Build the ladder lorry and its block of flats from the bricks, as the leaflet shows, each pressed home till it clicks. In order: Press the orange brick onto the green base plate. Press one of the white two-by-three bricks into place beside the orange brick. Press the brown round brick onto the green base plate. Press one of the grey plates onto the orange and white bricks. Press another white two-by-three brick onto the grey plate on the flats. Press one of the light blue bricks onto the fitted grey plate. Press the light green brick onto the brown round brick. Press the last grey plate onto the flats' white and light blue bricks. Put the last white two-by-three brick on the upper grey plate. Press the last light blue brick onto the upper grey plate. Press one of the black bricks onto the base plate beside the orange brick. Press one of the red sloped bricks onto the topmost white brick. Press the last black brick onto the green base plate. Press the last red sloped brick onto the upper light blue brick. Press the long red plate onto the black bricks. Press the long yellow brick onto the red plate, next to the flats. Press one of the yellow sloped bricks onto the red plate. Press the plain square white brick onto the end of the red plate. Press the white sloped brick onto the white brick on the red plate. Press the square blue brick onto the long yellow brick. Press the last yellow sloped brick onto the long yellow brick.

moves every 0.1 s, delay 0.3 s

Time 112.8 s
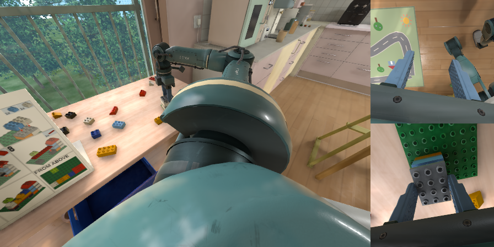C544 R477590390500600500552500415046e544537358 L401554214500600500586500551055e416507142 E429545

R500503500
R501503500
R501504500
R500509500
R500514500
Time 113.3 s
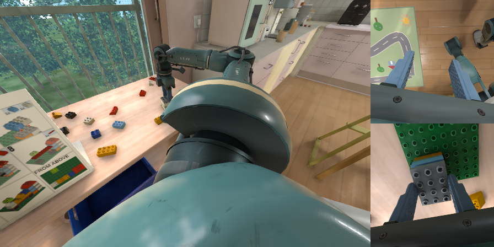C544 R477592390499600500551500414046e545537357 L401554214500600500586500551055e416507142 E429545

R500520500
R500523500
R500524500
hold
hold
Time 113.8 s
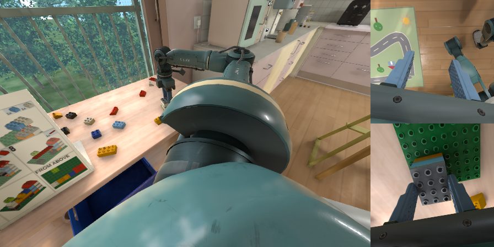C544 R476593391499600500551501414046e544537359 L401555214500600500586500551055e416507143 E429545

hold
R500513500
R500503500500500500510
R500501500500500500508
hold
hold
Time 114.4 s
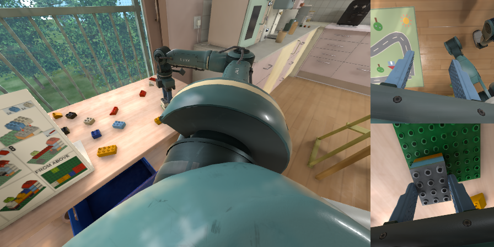C544 R477593391499600500551501414052e545537358 L401554214500600500586500551055e416507142 E429545

hold
hold
hold
R500491500
R498483501500500501500
R487480504499505503500
